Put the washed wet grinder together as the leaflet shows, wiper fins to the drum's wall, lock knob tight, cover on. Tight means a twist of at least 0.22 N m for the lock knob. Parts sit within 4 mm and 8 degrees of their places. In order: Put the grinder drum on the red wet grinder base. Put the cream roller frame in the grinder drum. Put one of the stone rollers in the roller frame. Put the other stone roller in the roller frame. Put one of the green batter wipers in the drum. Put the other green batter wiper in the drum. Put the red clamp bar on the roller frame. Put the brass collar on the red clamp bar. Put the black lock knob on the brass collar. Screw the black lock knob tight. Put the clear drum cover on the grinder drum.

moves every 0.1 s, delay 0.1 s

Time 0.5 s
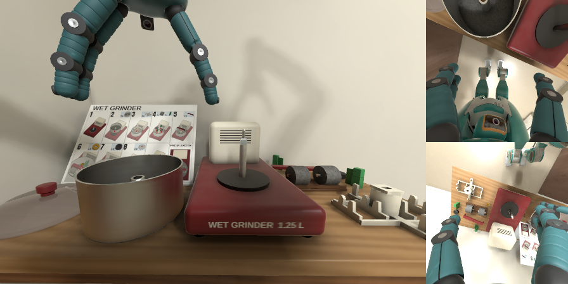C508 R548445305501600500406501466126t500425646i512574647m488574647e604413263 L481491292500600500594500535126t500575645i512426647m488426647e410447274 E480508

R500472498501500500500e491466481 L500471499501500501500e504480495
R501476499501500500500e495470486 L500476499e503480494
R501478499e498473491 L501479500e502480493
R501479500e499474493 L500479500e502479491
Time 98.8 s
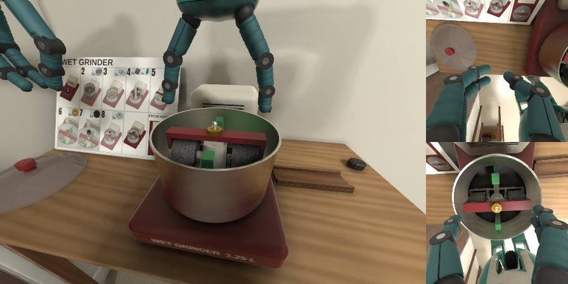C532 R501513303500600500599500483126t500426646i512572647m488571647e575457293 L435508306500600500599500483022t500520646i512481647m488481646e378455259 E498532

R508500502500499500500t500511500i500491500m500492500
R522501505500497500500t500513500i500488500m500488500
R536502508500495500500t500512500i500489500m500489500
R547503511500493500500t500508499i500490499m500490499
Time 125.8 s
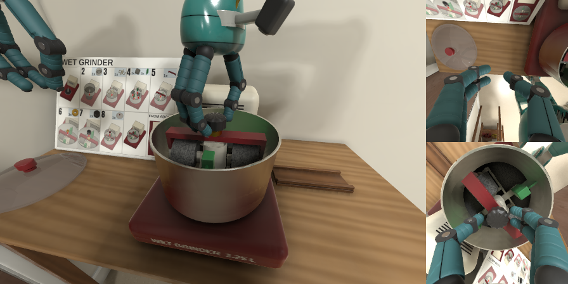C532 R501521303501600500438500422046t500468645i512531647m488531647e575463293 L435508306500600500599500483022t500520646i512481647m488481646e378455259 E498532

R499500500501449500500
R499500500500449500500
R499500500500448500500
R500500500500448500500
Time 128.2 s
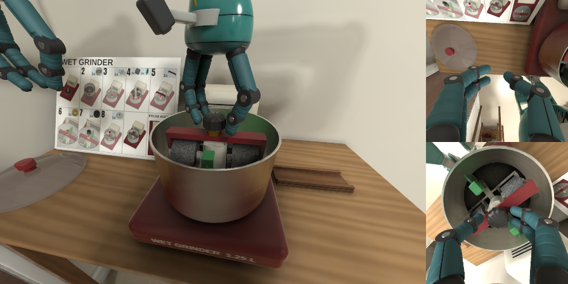C532 R501521302501600500424500565046t500468645i512531647m488531647e575465293 L435508306500600500599500483022t500520646i512481647m488481646e378455259 E498532

R501500501500481500500t500512500i500488500m500487500
R500500500500492500500t500506498i500495498m500494498
Rt500517493i500487495m500486495
Rt500529485i500478490m500477490
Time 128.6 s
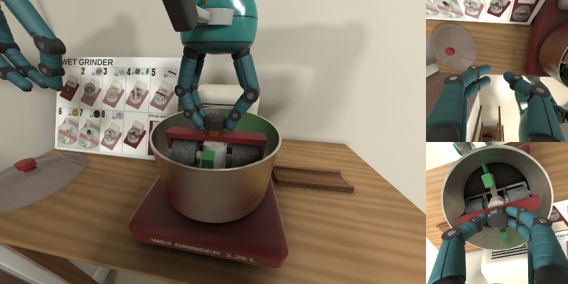C532 R502521303500600500407500537031t500476646i512523647m488523648e575465293 L435508306500600500599500483022t500520646i512481647m488481646e378455259 E498532

Rt500531484i500475490m500475489
R500500499500510500500t500533483i500473489m500472488
R500499499500530500500t500532484
R500499499500546500500
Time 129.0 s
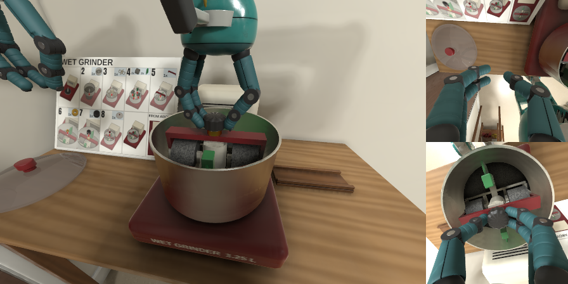C532 R502521303501600500409500542027t500478644i512522646m488522646e575465293 L435508306500600500599500483022t500520646i512481647m488481646e378455259 E498532

R499499499499551500500
R499499499499551500500
R500500499500552500500e499496500
R500500499500552500500
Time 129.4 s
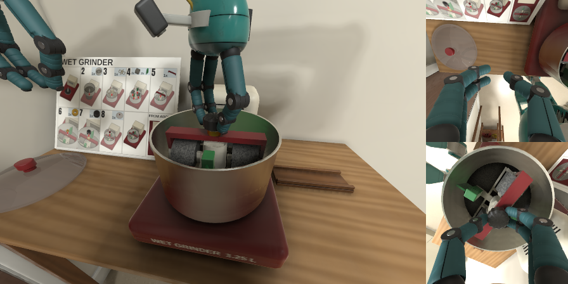C532 R501521302500600500460500592027t500478645i512522646m488522646e575465293 L435508306500600500599500483022t500520646i512481647m488481646e378455259 E498532

R500499500499552500500
R500499500499552500500
R500500500500552500500
R500500500500551500500
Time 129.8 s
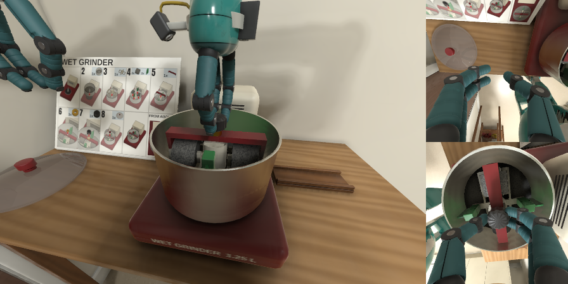C532 R501521302500600500536500593027t500478645i512522646m488522646e575464293 L435508306500600500599500483022t500520646i512481647m488481646e378455259 E498532

R500499500499551500500
R500499500499552500500
R500500500500552500500
R500500500500552500500e500496500
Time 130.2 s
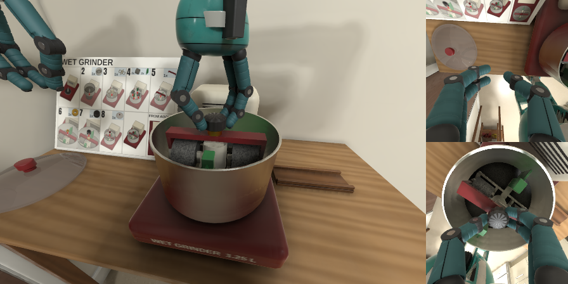C532 R501521303501600500591499541027t500478645i512522646m488522646e574465293 L435508306500600500599500483022t500520646i512481647m488481646e378455259 E498532

R501500500499552500500
R501500500499552500500
R501500499500552500500
R501500499500552500500
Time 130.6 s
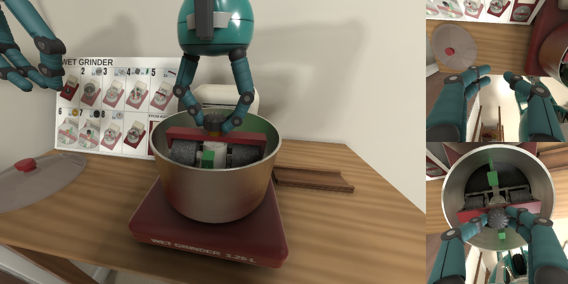C532 R501522303501600500594499465027t500478645i512522646m488522646e574464294 L435508306500600500599500483022t500520646i512481647m488481646e378455259 E498532

R501500499500552500500
R501500499500551500500
R501500499500551500500
R501500499500552500500
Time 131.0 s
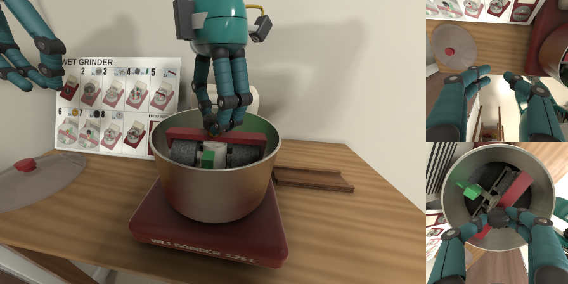C532 R501522303501600500533500406027t500478645i512522646m488522646e574464293 L435508306500600500599500483022t500520646i512481647m488481646e378455259 E498532

R501500499500552500500
R501500499500552500500e501496500
R500500499500552500500
R500500499500551500500
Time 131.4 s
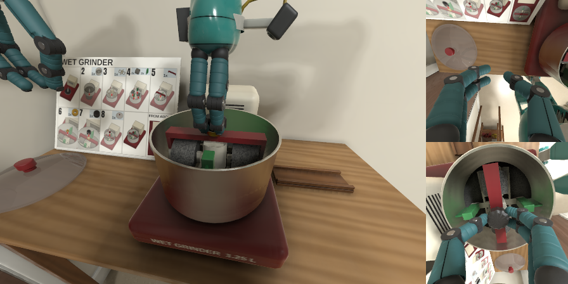C532 R501522303501600500465500406027t500478645i512522646m488522646e575463293 L435508306500600500599500483022t500520646i512481647m488481646e378455259 E498532

R500500499500551500500
R500500499500545500500t500519493i500485496m500484495
R500500499500533500500t500502500i500498500m500498500
R500500499500519500500t500499500i500501500m500501500
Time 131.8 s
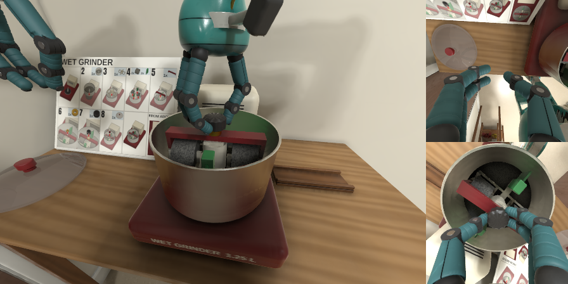C532 R502522303501600500411501454028t500478645i512522646m488522646e575463293 L435508306500600500599500483022t500520646i512481647m488481646e378455259 E498532

R500500499500508500500t500498500i500502500m500502500
Rt500497499i500504499m500503499
Rt500494500i500507500m500507500
Rt500493500m500507500
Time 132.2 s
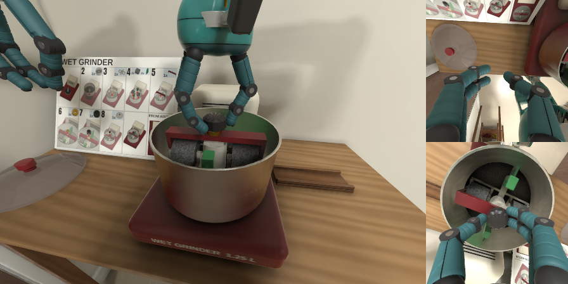C532 R502521303501600500405501470034t500474645i512524646m488525647e575463293 L435508306500600500599500483022t500520646i512481647m488481646e378455259 E498532

Rt500496500m500505500
R500500501500487500500t500498500m500502500
R500500501500466500500
R500500501500452500500
